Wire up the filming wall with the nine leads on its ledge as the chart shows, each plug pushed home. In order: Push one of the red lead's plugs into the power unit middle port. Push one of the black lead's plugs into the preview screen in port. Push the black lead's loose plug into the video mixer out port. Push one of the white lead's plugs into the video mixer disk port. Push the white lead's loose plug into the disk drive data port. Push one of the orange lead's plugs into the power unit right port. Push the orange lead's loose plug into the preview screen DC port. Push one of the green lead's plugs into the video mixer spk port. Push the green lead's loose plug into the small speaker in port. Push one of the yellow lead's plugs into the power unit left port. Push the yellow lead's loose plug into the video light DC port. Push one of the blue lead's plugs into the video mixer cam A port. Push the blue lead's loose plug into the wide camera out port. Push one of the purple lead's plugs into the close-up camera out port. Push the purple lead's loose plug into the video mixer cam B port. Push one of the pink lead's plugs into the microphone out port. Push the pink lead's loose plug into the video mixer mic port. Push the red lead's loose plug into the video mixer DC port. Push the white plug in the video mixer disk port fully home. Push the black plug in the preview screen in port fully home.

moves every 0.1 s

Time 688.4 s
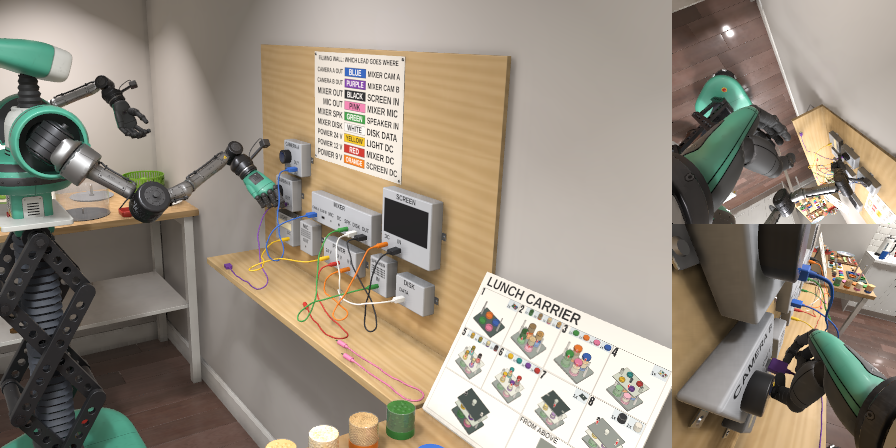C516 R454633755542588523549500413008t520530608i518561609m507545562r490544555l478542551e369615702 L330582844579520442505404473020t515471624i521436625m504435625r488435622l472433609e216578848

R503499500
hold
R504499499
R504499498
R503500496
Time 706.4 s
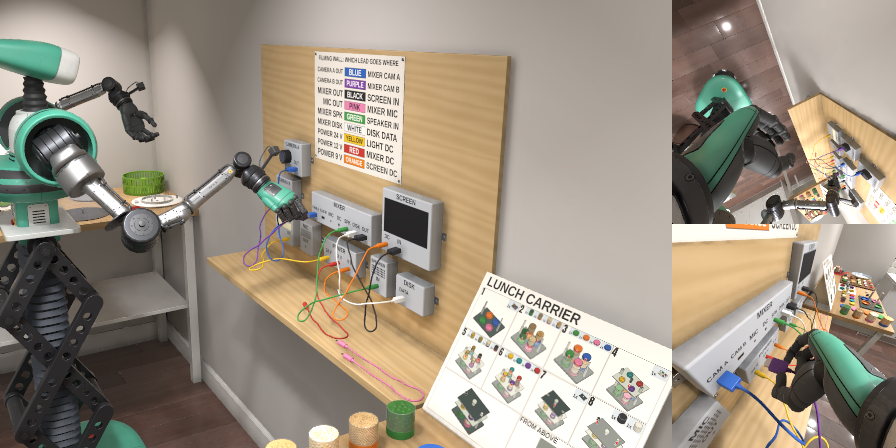C516 R474628701544586526562492422007t519531607i518563608m507545563r490543556l478542551e375622655 L343582824579520442505404473020t515471624i521436625m504435625r488435622l472433609e228578828

R525510516
R518508511
R508504506
R502501502
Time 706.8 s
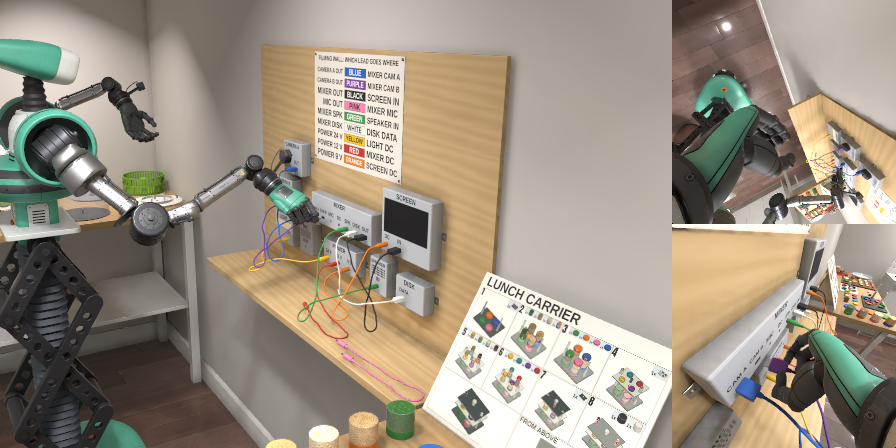C516 R480631705544586525561492421007t519531607i518563608m507545563r490543556l478542551e379619663 L343582824579520442505404473020t515471624i521436625m504435625r488435622l472433609e228578828

Rt501520489i504481488
Rt500515492i503484491m500501498r500501499l500500499
R501500500501498500500t500511494i502488493
R503500500502494501500m500500499
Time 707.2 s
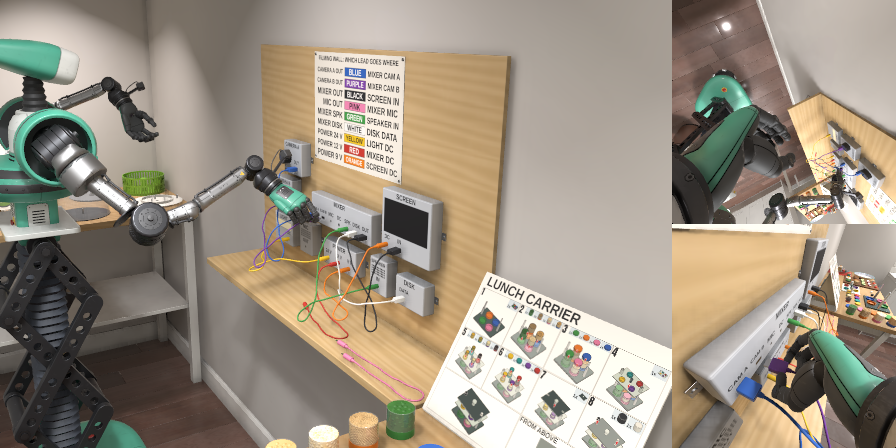C516 R480631705544586526562492422008t519531607i518563608m507546561r490544555l478542550e379619663 L343581824579520442505404473020t515471624i521436625m504435625r488435622l472433609e228578828

R504500500503491502500m500500501
R504500500504491502500
R503500499503492502500
R503500499502494501500e501497492
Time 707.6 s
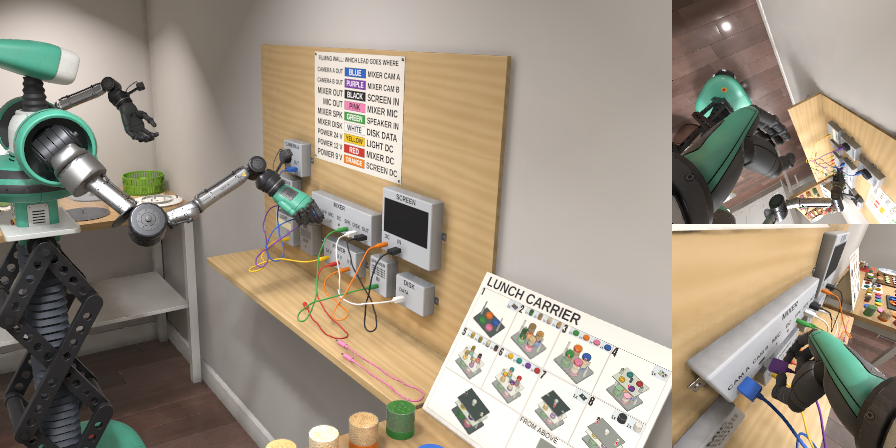C516 R481631705537586536572498431008t519531607i518563608m507546562r490544555l478542550e378619660 L343581824579520442505404473020t515471624i521436625m504435625r488435622l472433609e228578828

R502500500502496501500
R501500500501498500500t500511495i502489494m500499501r500499501l500500501
hold
hold
hold
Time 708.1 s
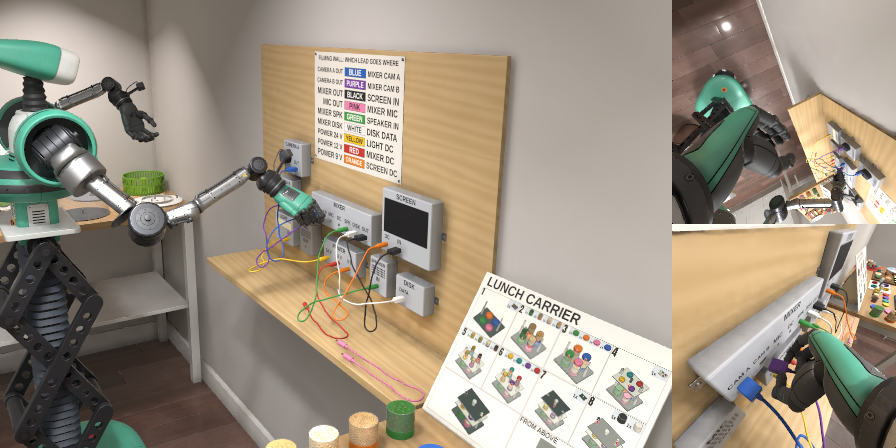C516 R482631705536585538574499433008t519531607i518563608m507545563r490543556l478542551e379618658 L343581824579520442505404473020t515471624i521436625m504435625r488435622l472433609e228578828

R501500501500501500500
R503500502
R505500503500501501500
R505500502
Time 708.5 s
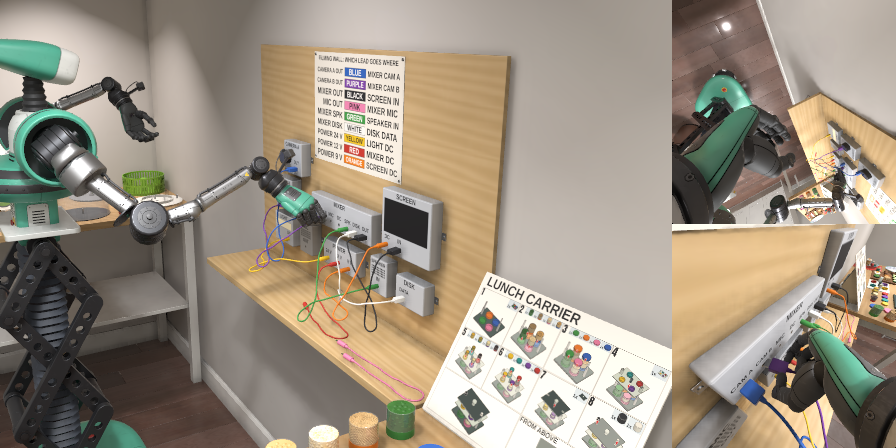C516 R483631706536585537573499432008t519531607i518563608m507545563r490543556l478542551e380618660 L343581824579520442505404473020t515471624i521436625m504435625r488435622l472433609e228578828

hold
Rt501514493i503486492l501500500
Rt501516492i503484491
R501500501i503485491
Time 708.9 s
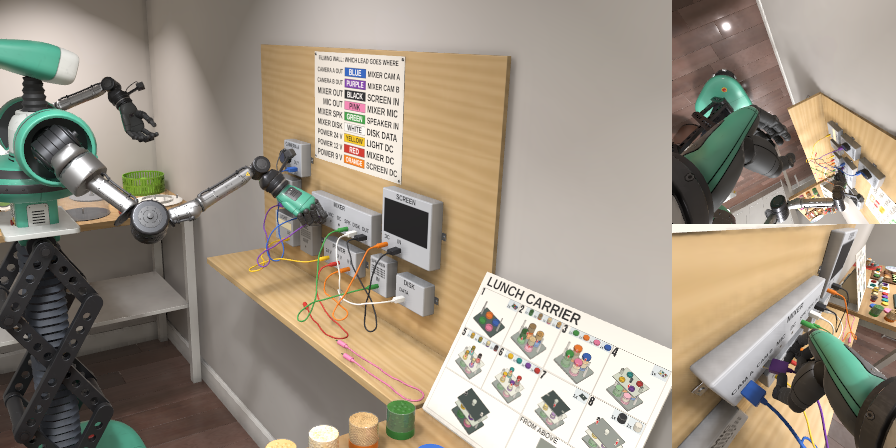C516 R483631706536585537573499432008t518531606i518563608m507545563r490543556l478542551e380617661 L343581824579520442505404473020t515471624i521436625m504435625r488435622l472433609e228578828

Rt502513494i503487493m500500499
R502499502i503486492
R503499504501500500500t502516492i503484491
R504499506t502518491i503482489
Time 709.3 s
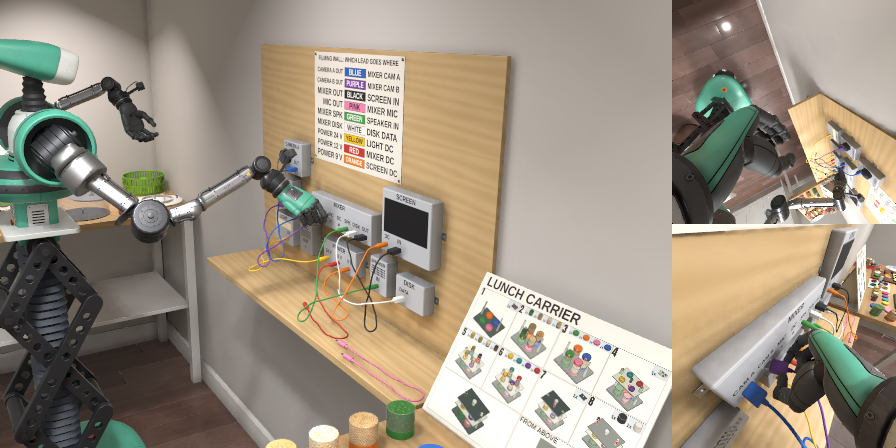C516 R484631707536585538573500431008t517531606i518563608m507545562r490543556l478542551e380617661 L343581823579520442505404473020t515471624i521436625m504435625r488435622l472433609e228578828

R505499506t503521489i504480487
Rt504523487i505478485m500500501
Ri505477484
Rt506523487
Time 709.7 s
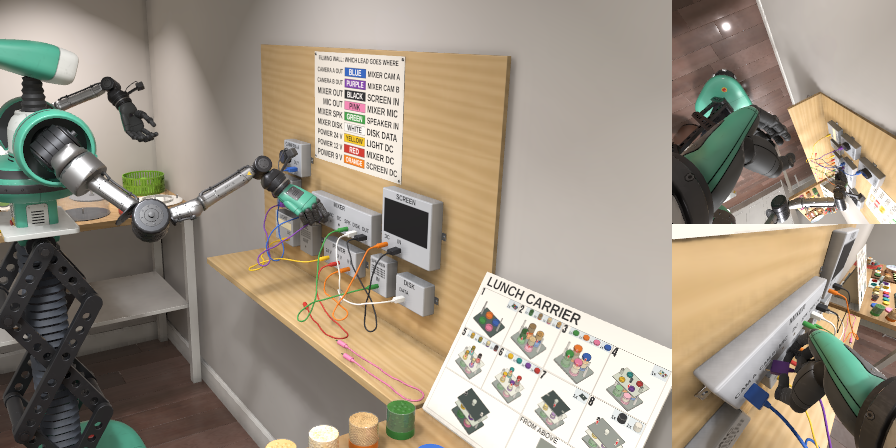C516 R485631707536585538573500431007t515532606i518563608m507545563r490543556l478542551e381617662 L342581823579520442505404473020t515471624i521436625m504435625r488435622l472433609e228578828

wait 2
R502501505
R503501506501500501500
R504501507
R504500508
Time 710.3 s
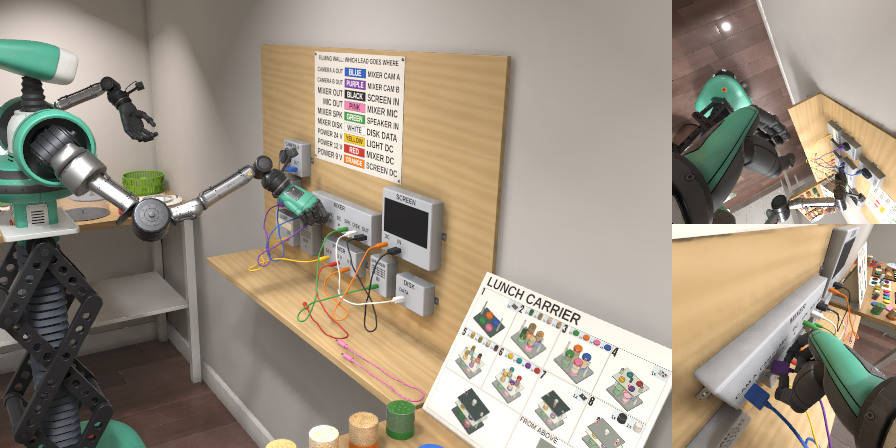C516 R485631707536585539572501431008t514531606i518563608m507545563r490543556l478542551e381617663 L342581823579520442505404473020t515471624i521436625m504435625r488435622l472433609e228578828

Rt508524487
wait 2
R504500508
R504500509
Rt506523486i505477485
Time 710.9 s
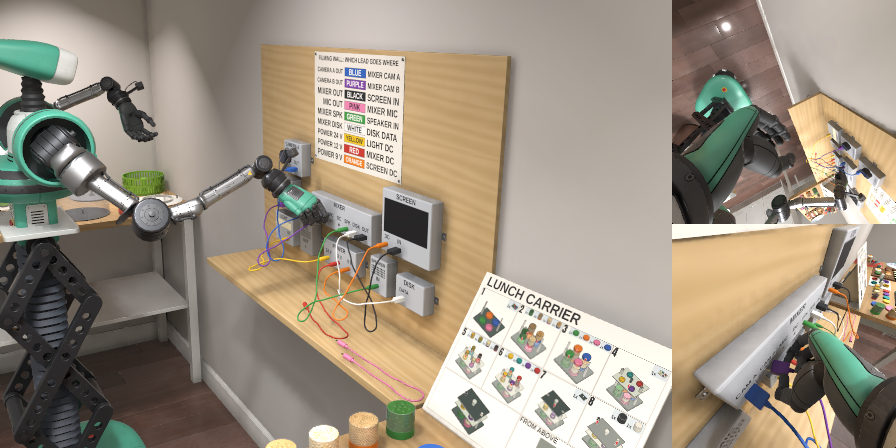C516 R485631707536585538572501431008t514531606i518563608m507545563r490543556l478542551e381616663 L342581823579520442505404473020t515471624i521436625m504435625r488435622l472433609e228578828

R504501510501499500500
R504501509
R503500508
hold
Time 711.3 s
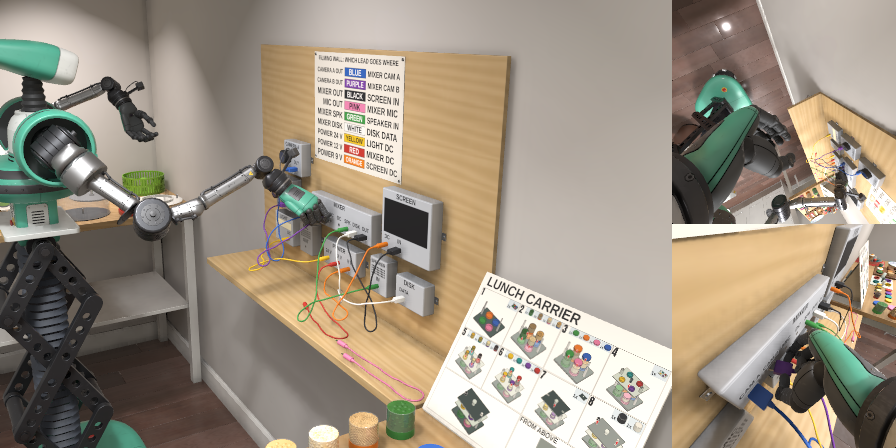C516 R485631708535585539573501431007t514532606i518563608m507545563r490543556l478542551e381616663 L342581823579520442505404473020t515471624i521436625m504435625r488435622l472433609e228578828

hold
R503499507
R503499508
R504499509
hold
R504499509
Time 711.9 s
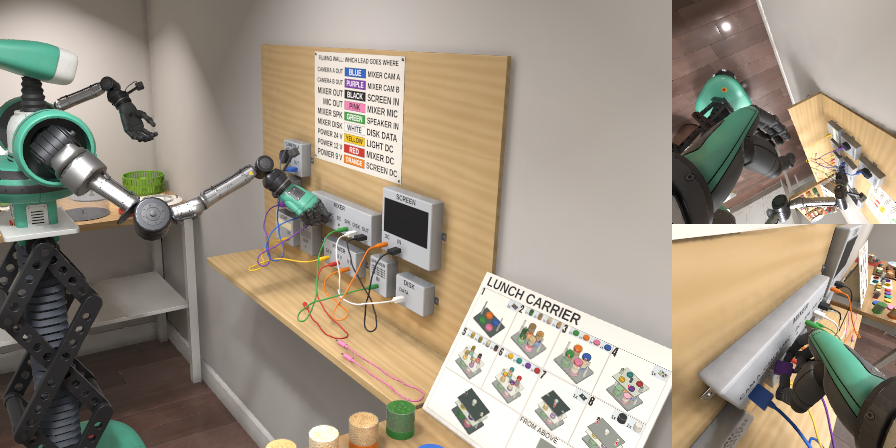C516 R485631708535585539572502431007t513532606i518563609m507545563r490543556l478542551e381616664 L342581823579520442505404473020t515471624i521436625m504435625r488435622l472433609e228578828

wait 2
R504499509
R504499510
hold
R504499510
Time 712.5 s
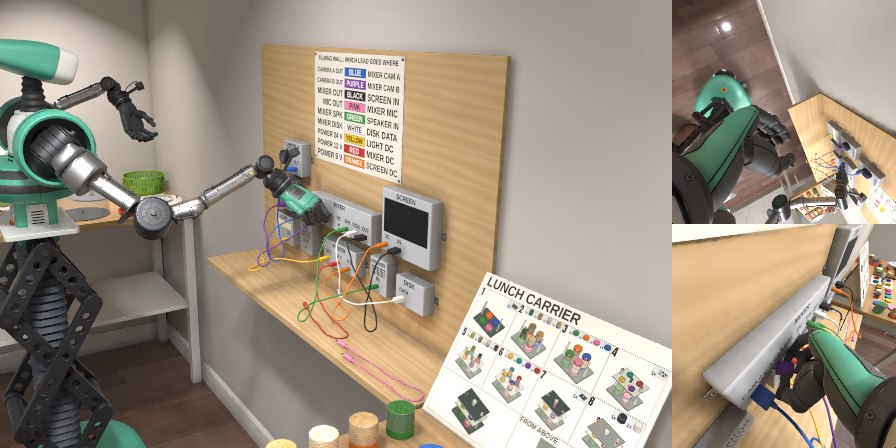C516 R486631709535585539572502431007t513532606i518563609m507545563r490543556l478542551e381616664 L342581823579520442505404473020t515471624i521436625m504435625r488435622l472433609e228578828

hold
hold
hold
hold
hold
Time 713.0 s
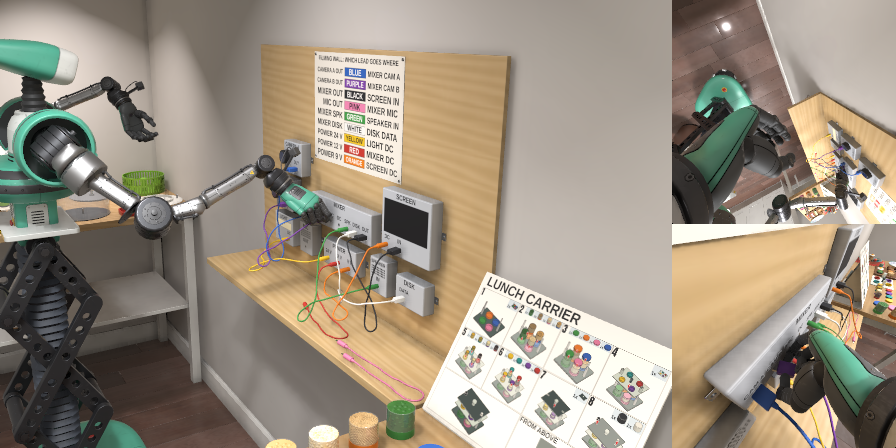C516 R486631709535585539572502431007t513532606i518563609m507545563r490543556l478542551e382616665 L342581823579520442505404473020t515471624i521436625m504435625r488435622l472433609e228578828

hold
R502499508500499500500
R501499508500497500500
hold
R500500508500496500500
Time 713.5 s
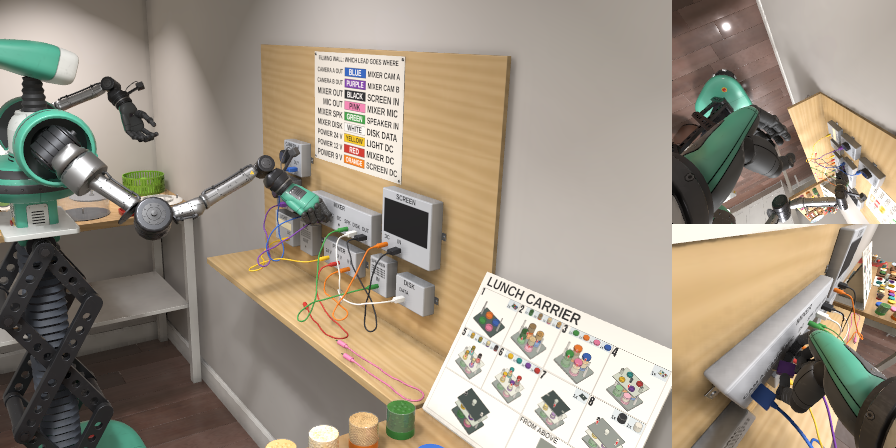C516 R486631709534585540574502433007t514532606i518564609m507545563r490543556l478542551e382616664 L343581823579520442505404473020t515471624i521436625m504435625r488435622l472433609e228578828

R500499509500496500500
R500499510
R500499510501498500500
hold
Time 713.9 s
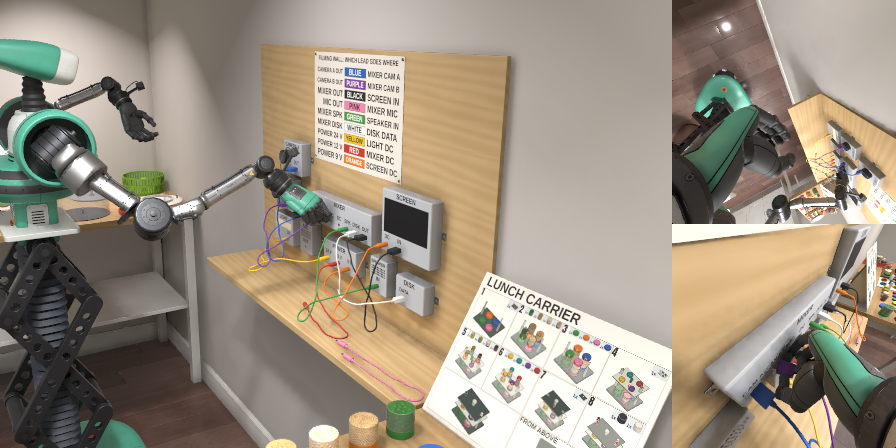C516 R486631709533585541576502434007t514532606i518564609m507545563r490543556l478542551e381616663 L343581823579520442505404473020t515471624i521436625m504435625r488435622l472433609e228578828

R500499510500498500500
hold
hold
R499499506
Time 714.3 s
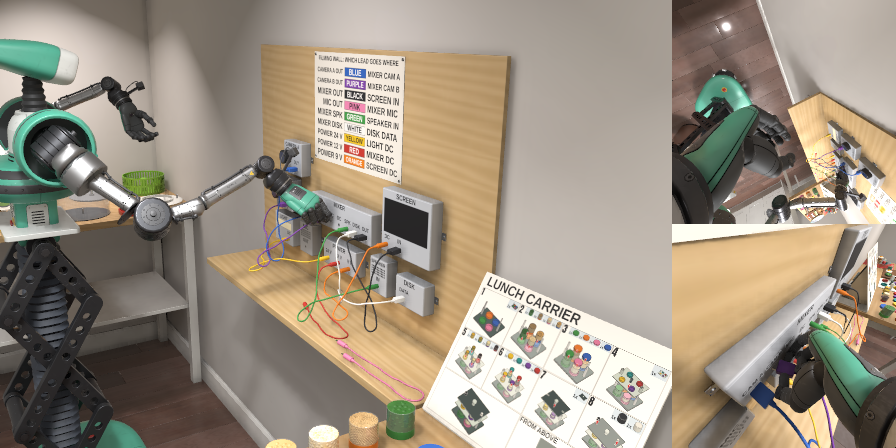C516 R486631709533585541576502435007t515532606i518564609m507545563r490543556l478542551e381616663 L343581823579520442505404473020t515471624i521436625m504435625r488435622l472433609e228578828

R496499501
R488497495498499501500
R480495489497499502500
R470493483497499502500
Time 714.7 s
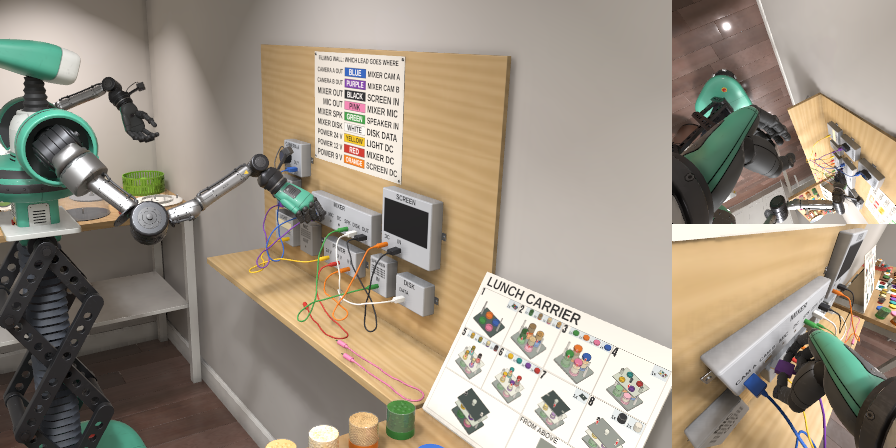C516 R480630707532586539577501436007t517532606i518563609m507545563r490543556l478542551e379618659 L343582824579520442505404474020t515471624i521436625m504435625r488435622l472433609e228578828

R462493479497499502500t502523486i505477484
R455493478498498501500e478509464
R452496482500496500500e473509462
R452504495501491500500e470510467
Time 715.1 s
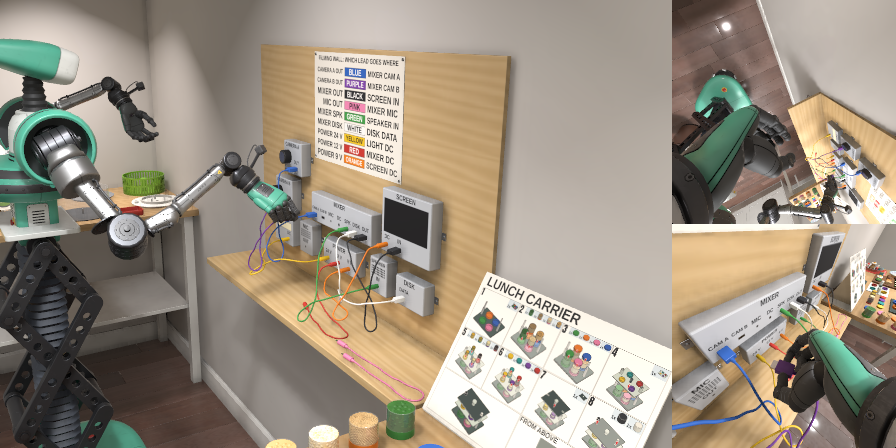C516 R461627698530587539579500439007t517532606i518563609m507545563r490543556l478542551e370622645 L343581824579520442505404473020t515471624i521436625m504435625r488435622l472433609e228578828

R454512509501486500500e471510475
R462518522500483500500e476509484
R471521529500482501500e483507492
R478523533500481501500t501521487i505478485e489506497
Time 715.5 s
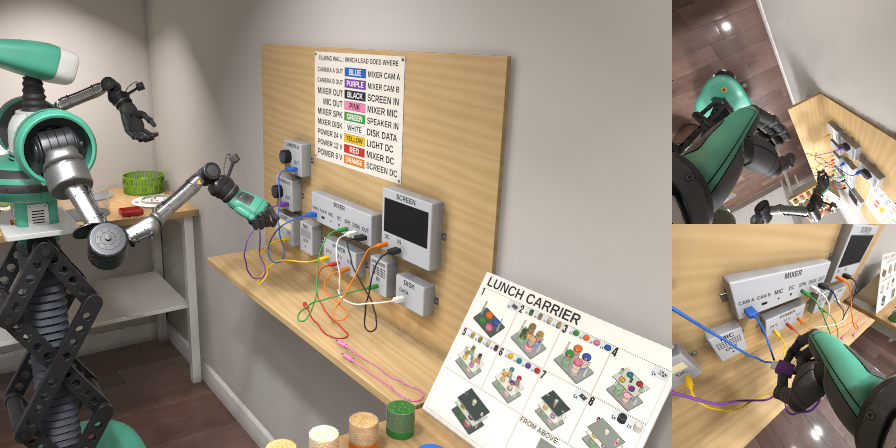C516 R446635707520587546592500460007t517532606i518563609m507545563r490543556l478542551e360626637 L343581824579520442505404473020t515471624i521436625m504435625r488435622l472433609e228578828

R480524534501481500500t500517490i504481488m500500499e491505498
R480524534501481500500t501519489i505479486
R480523534501481500500t503521487i505477484
R480524534501481500500t504522487i505476483
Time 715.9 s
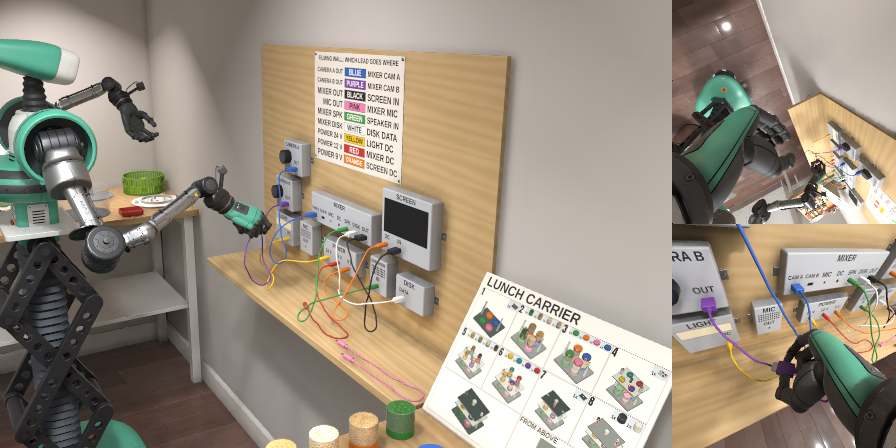C516 R437645722506586550599501487007t514532606i518563609m507545562r490543556l478542551e357628637 L343581824579520442505404473020t515471624i521436625m504435625r488435622l472433609e228578828

R480524534501481500500
R481523534501481500500
R481523534501481500500
R481523534501482500500
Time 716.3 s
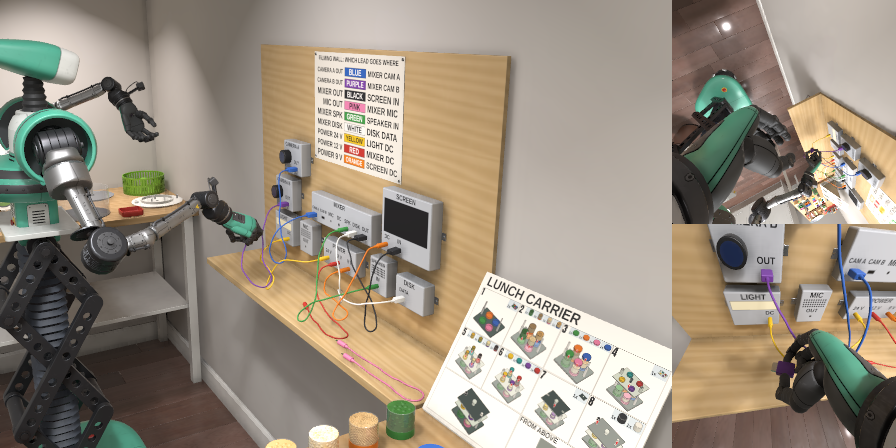C516 R428655736492586551599501514007t514532606i518563609m507545562r490543556l478542551e357630640 L343581824579520442505404473020t515471624i521436625m504435625r488435622l472433609e228578828

R481523534501482500500t507524486m500500501
R481525535501483500500
R483526535500484500500
R487526533500488500500
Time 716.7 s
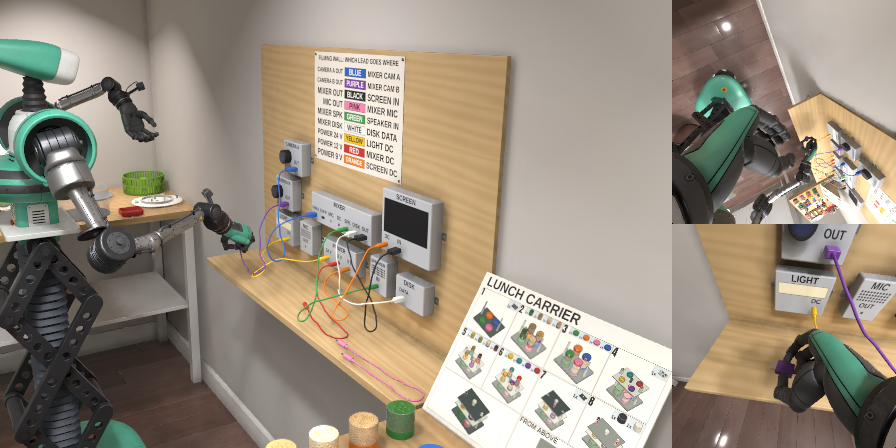C516 R420664749481585548594501535007t516532606i518563609m507545563r490543556l478542551e359631646 L343581824579520442505404473020t515471624i521436625m504435625r488435622l472433609e228578828

R491525531501492500500
R495525528
R497523524500499500500
R498521520
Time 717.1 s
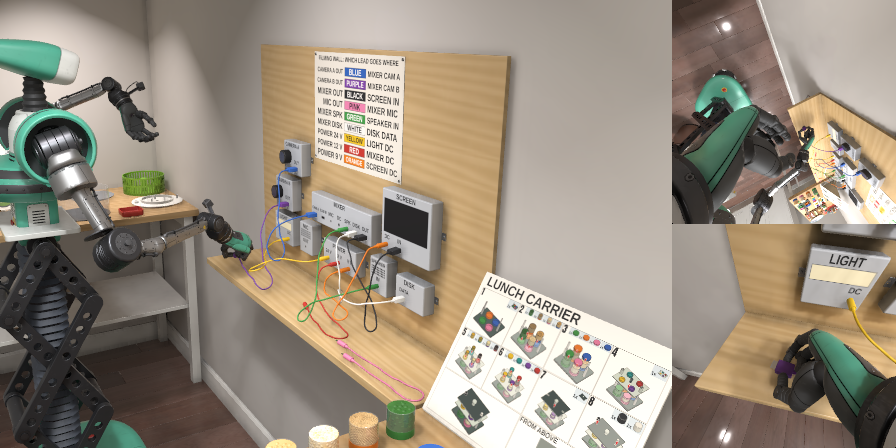C516 R417676762477585547591501542007t517532606i518563609m507545563r490543556l478542551e359635656 L343582824579520442505404473020t515471624i521436625m504435625r488435622l472433609e228578828

R499516517
R500509510
R500503503t503523487i504477485
Rt503519490i504481488m500501499r499501499
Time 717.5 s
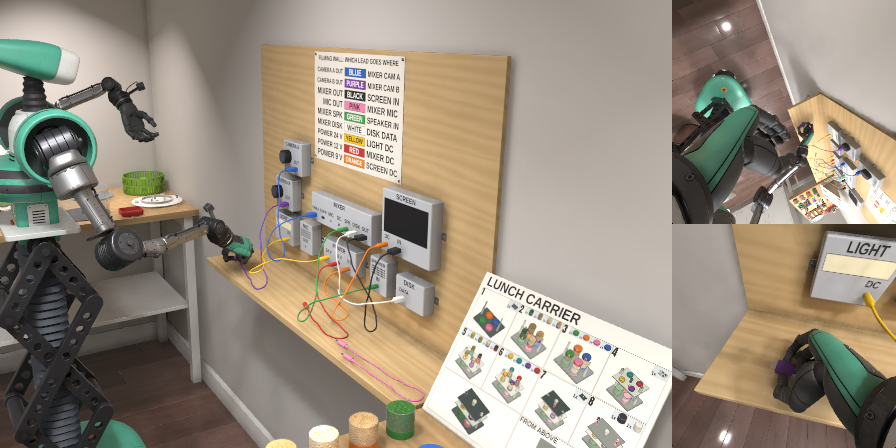C516 R416680766477585547591501542007t517532606i518563609m507545563r490543556l478542551e359636661 L343582824579520442505404473020t515471624i521436625m504435625r488435622l472433609e228578828

Rt502514493i502485491m500501498l500501499
Rt502512494i502487493l500500499
Rm500499500
Rl500499501
R501499500
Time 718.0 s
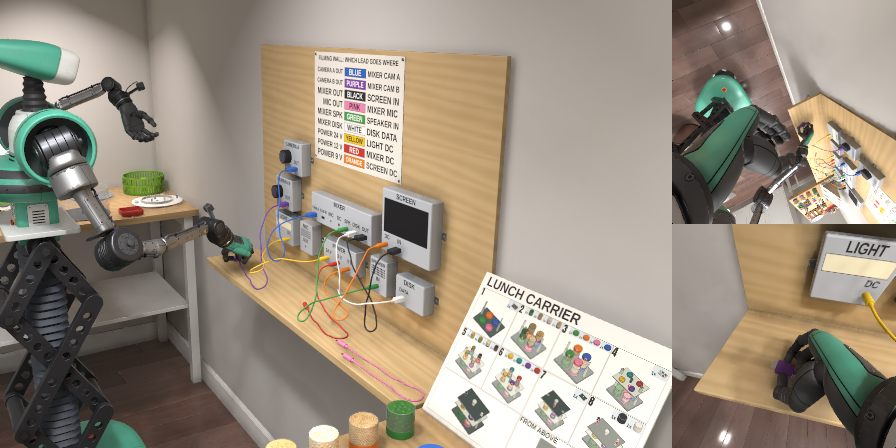C516 R416680765477585547591501542008t517531606i518563609m507545562r489544555l477542550e359636661 L343582824579520442505404473020t515471624i521436625m504435625r488435622l472433609e228578828

hold
hold
hold
R500507500
R500514500
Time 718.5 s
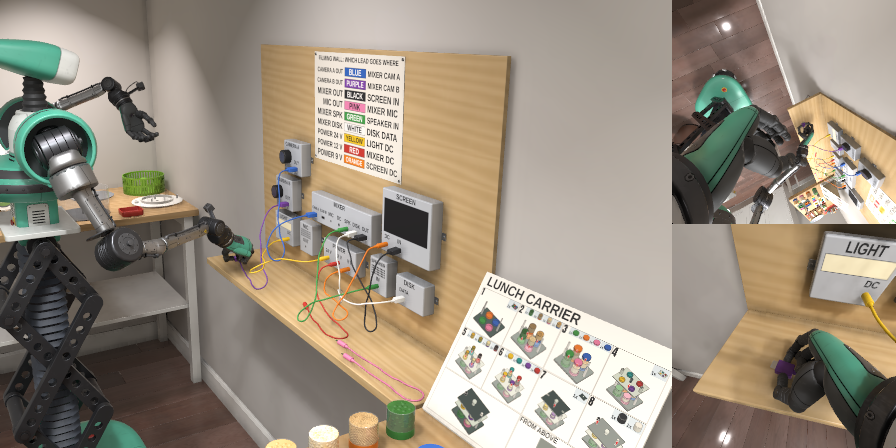C516 R417680765477585547591501542008t517531606i518563609m507545562r489544555l477542551e359636661 L343581824579520442505404473020t515471624i521436625m504435625r488435622l472433609e228578828

R499515500
R500511499
R500506499
hold
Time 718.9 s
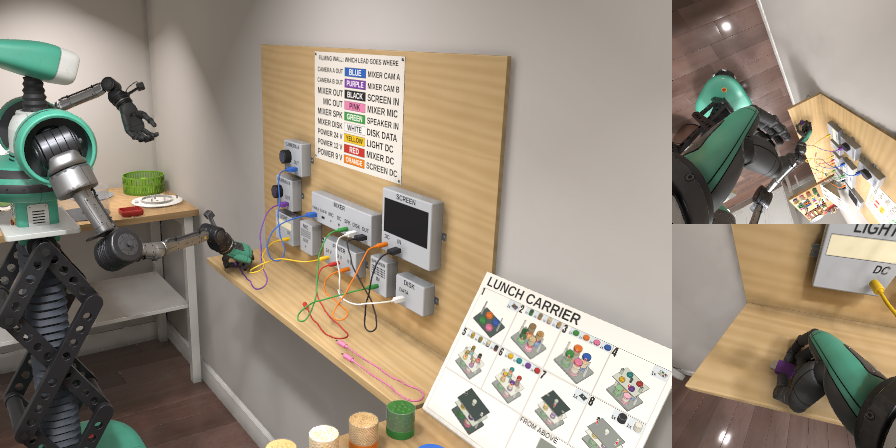C516 R417685765477585548591500542008t517531606i518563608m507545562r489544555l477542551e358636662 L343581824579520442505404473020t515471624i521436625m504435625r488435622l472433609e228578828

R500502499499500500500t501515493i503485492m500500501r500500501l501500500
Rt502517491i504483490
Rt501514493i503486492
Rt500505498i501495498m500500499r500500499l499500500
Rt500499500i500501500m500500499
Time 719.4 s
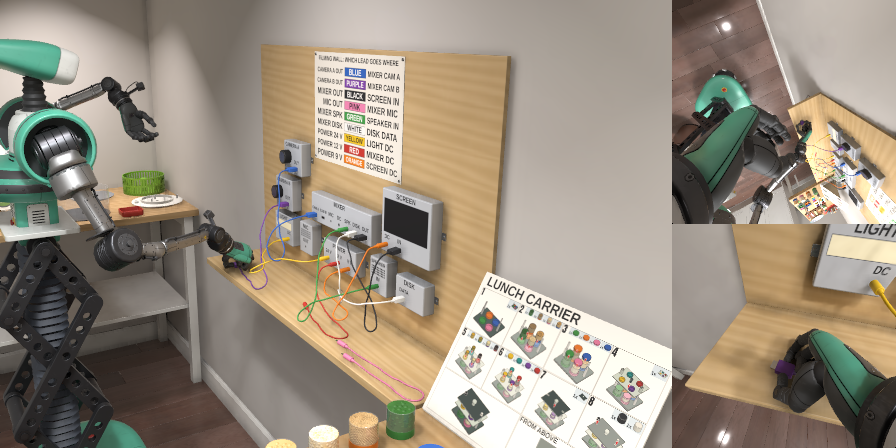C516 R417685765478585547591500542008t517531606i518563608m507545563r489544556l477542551e358636662 L343581824579520442505404473020t515471624i521436625m504435625r488435622l472433609e228578828

Rt500498500
Rt500497500i500502500l501500500
Rt500497500i500503500l501500500
Rt499494502i499506500m500500502r500499502l501500501
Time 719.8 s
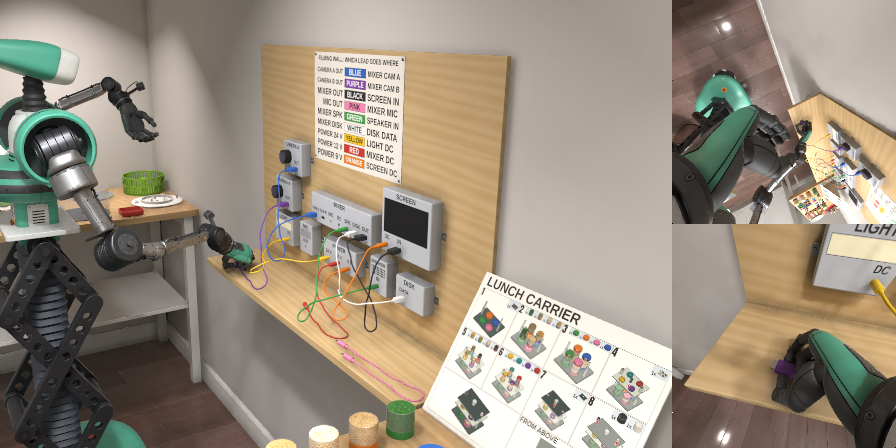C516 R417685765478585547591501542012t517528606i518565608m507545562r489543555l477542551e358636662 L343581824579520442505404473020t515471624i521436625m504435625r488435622l472433609e228578828

R500501500t500494501i499506500m500499506r501497503l501498503
Ri499505500m500500507r500499505l501498506
Rt499496500i499501500m500500506r500497505l501499503
Ri500501500m500500507r500499507l501499506
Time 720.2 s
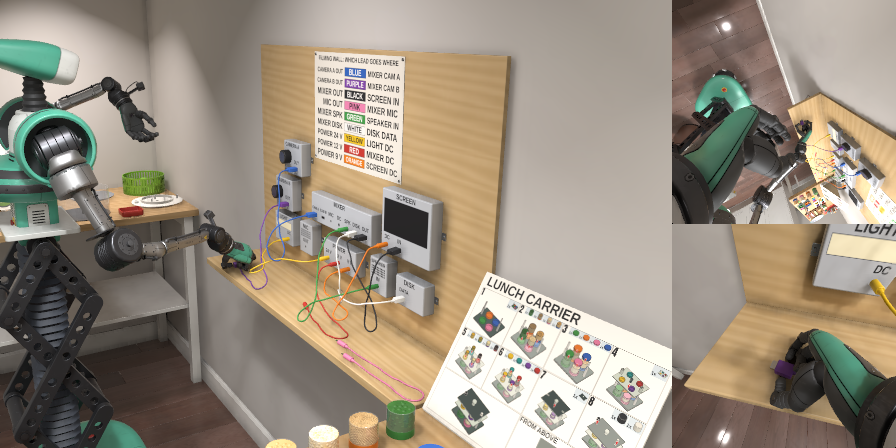C516 R417685765477585547591501542018t517524606i517570607m507544569r490541560l478540555e358636662 L343581824579520442505404473020t515471624i521436625m504435625r488435622l472433609e228578828

Rt500503499i501497499m500499505l501499504
Rt500508498i501492497m500499500r500501500l501500501
Rt501513497i502488496m500500497r500500497l501500497
R500501500t499499501i499502501m499500502r500500501l500500501
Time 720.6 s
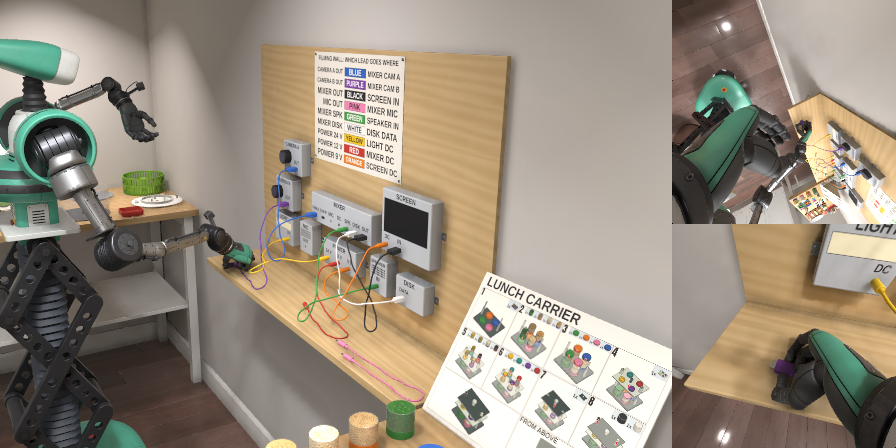C516 R417685765477585547591501542009t518530605i518563605m507543571r490540563l479539557e358636662 L343581824579520442505404473020t515471624i521436625m504435625r488435622l472433609e228578828

Rt499495502i499506503l500500502
Rt499494502i499507502m500500502l500500502
Rt499494502i499503501m500501501l500500501
Rr500500501
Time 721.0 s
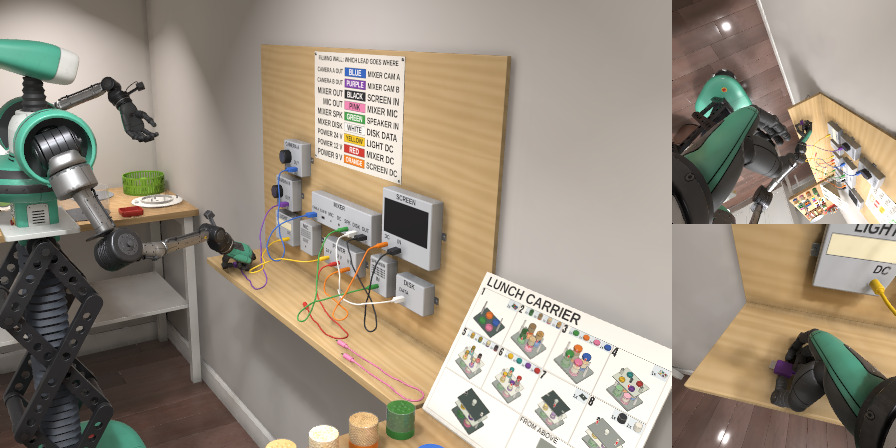C516 R417685765478585547591501542017t517525606i517569608m506544574r490540565l479539559e358636662 L343581824579520442505404473020t515471624i521436625m504435625r488435622l472433609e228578828

Rm500500501
hold
hold
R499498499
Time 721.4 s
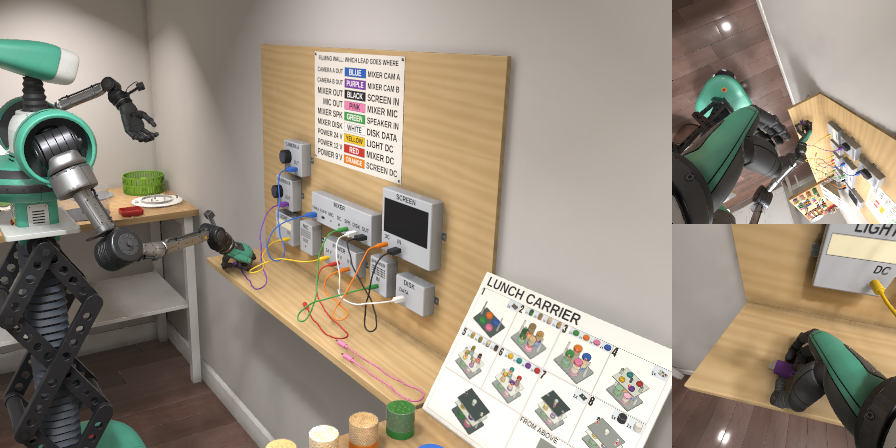C516 R417685765477585547591501542018t517524607i517570608m506543575r490540566l478539560e358636662 L343581824579520442505404473020t515471624i521436625m504435625r488435622l472433609e228578828

R499495498
R501496496500501500500t500500501i500499500
R502500494t500502500
R501503495t500502499
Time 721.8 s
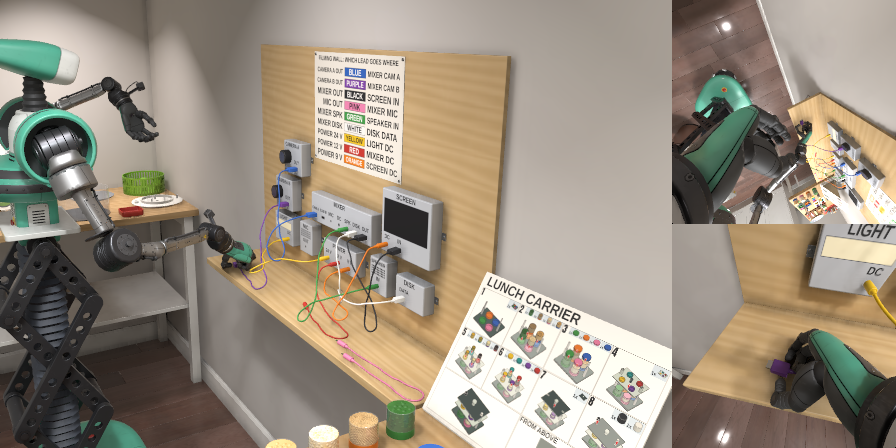C516 R417684764478585547591501541018t517524607i517569608m506543575r490540566l478539560e358636661 L343581824579520442505404473020t515471624i521436625m504435625r488435622l472433609e228578828

R500505498t500502499
R500505500
hold
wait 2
R499503501t500504500i500495500
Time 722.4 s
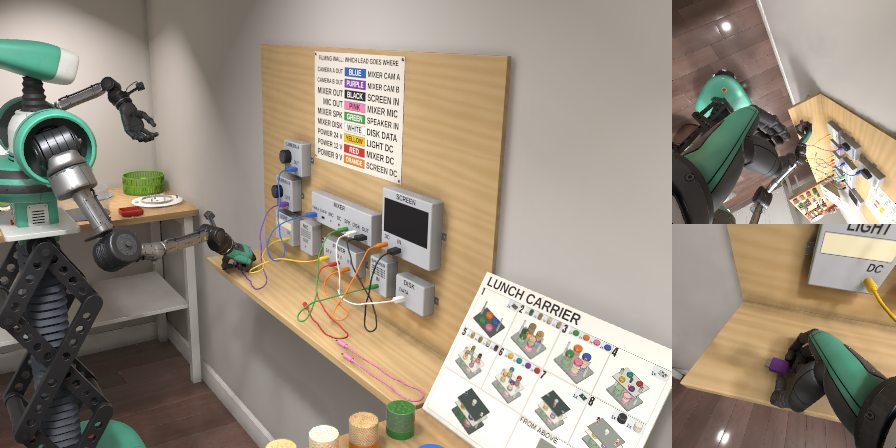C516 R417685763478585547591501541017t517525606i517569608m506543575r490540566l478539560e358636660 L343581824579520442505404473020t515471624i521436625m504435625r488435622l472433609e228578828

R499504501
Rt500504500i500495500
Ri501495500
Rt500502500
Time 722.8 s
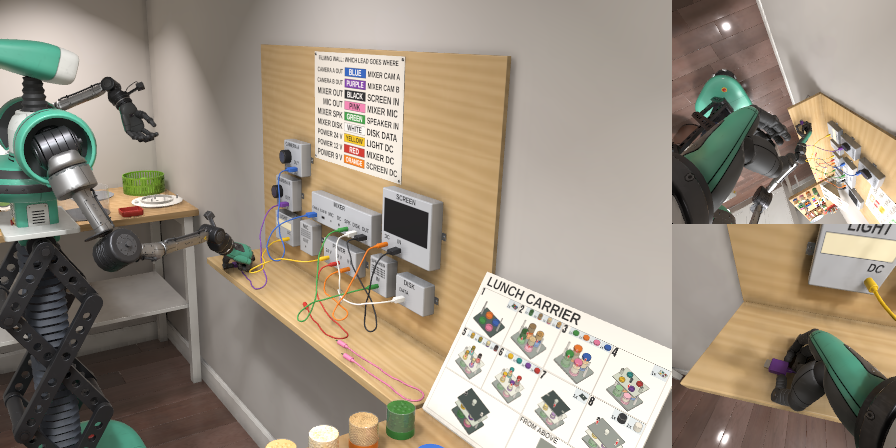C516 R417685764478585547591501541010t518528606i518563608m506543575r490540566l478539560e358636661 L343581824579520442505404473020t515471624i521436625m504435625r488435622l472433609e228578828

Rt500503500i501495500
Rt500503499i501496498m500500499
Rt501513494i502487493m500500497r500500497l501501498
Rt502522489i504480487
